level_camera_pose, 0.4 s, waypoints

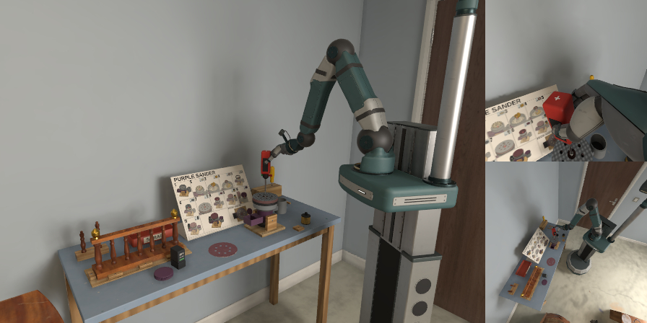R 114 341 1433, -75 66 6, 10 2 99, 36, tips 15 21 124, 20 72 125, 4 71 125. Base. Camera 684, 0 23 97, 100 0 0
R529585608425566506510502599036t500500500i500500500m500500500 B500500500

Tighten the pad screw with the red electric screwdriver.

R529587608425566506510502599021t504539485i500474491m501485495
